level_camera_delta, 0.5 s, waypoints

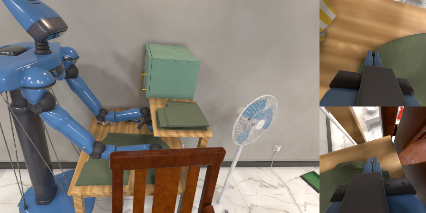R 206 894 852, 68 74 1, 2 0 -100, 7. L 72 905 1223, 45 89 5, 11 0 -99, 7. Base. Camera 932, 5 47 88, 99 -10 0

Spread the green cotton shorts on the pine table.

R429462491501498498501 L474480497501500494501 B500500500
